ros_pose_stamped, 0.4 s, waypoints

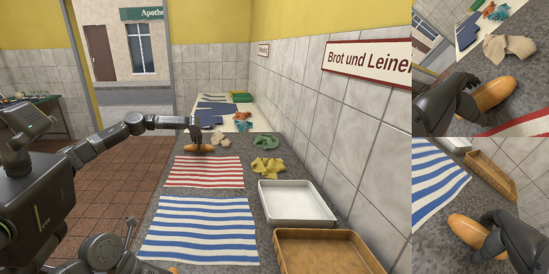R 522 -255 31, 0 1 -100, 99 -12 0, 90, tips 15 -6 124, 21 99 125, 4 100 125, -12 100 122, -28 100 105. L 614 579 32, 0 0 -100, -6 -100 0, 90, tips 15 5 125, 21 -99 125, 4 -99 125, -12 -100 122, -28 -100 105. Base. Camera 635 -550 604, 2 91 -41, 100 -3 -3
right_pose: {position: {x: 0.5225, y: -0.2553, z: 0.0310}, orientation: {x: -0.748, y: -0.664, z: -0.002, w: 0.003}}
right_gripper: {position: 0.0899}
right_thumb: {thumb_x: 0.0150, thumb_y: -0.0056, thumb_z: 0.1244}
right_index: {index_x: 0.0210, index_y: 0.0990, index_z: 0.1251}
right_middle: {middle_x: 0.0040, middle_y: 0.0996, middle_z: 0.1253}
right_ring: {ring_x: -0.0124, ring_y: 0.0997, ring_z: 0.1217}
right_little: {little_x: -0.0282, little_y: 0.0995, little_z: 0.1049}
left_pose: {position: {x: 0.6137, y: 0.5790, z: 0.0322}, orientation: {x: -0.999, y: 0.032, z: 0.001, w: 0.001}}
left_gripper: {position: 0.0898}
left_thumb: {thumb_x: 0.0151, thumb_y: 0.0055, thumb_z: 0.1247}
left_index: {index_x: 0.0210, index_y: -0.0994, index_z: 0.1252}
left_middle: {middle_x: 0.0041, middle_y: -0.0992, middle_z: 0.1252}
left_ring: {ring_x: -0.0125, ring_y: -0.1002, ring_z: 0.1216}
left_little: {little_x: -0.0282, little_y: -0.0995, little_z: 0.1049}
base: {forward: 0.0000, left: 0.0000, turn_left: 0.000}

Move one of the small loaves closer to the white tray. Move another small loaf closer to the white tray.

right_gripper: {position: 0.0786}
right_thumb: {thumb_x: 0.0150, thumb_y: -0.0006, thumb_z: 0.1244}
right_index: {index_x: 0.0210, index_y: 0.0914, index_z: 0.1252}
right_middle: {middle_x: 0.0040, middle_y: 0.0935, middle_z: 0.1253}
right_ring: {ring_x: -0.0124, ring_y: 0.0935, ring_z: 0.1217}
right_little: {little_x: -0.0273, little_y: 0.0965, little_z: 0.1060}
left_pose: {position: {x: 0.6140, y: 0.5788, z: 0.0323}, orientation: {x: -0.999, y: 0.033, z: 0.001, w: 0.000}}
left_gripper: {position: 0.0798}
left_thumb: {thumb_x: 0.0151, thumb_y: 0.0015, thumb_z: 0.1247}
left_index: {index_x: 0.0210, index_y: -0.0934, index_z: 0.1252}
left_middle: {middle_x: 0.0041, middle_y: -0.0933, middle_z: 0.1252}
left_ring: {ring_x: -0.0125, ring_y: -0.0940, ring_z: 0.1216}
left_little: {little_x: -0.0273, little_y: -0.0965, little_z: 0.1060}
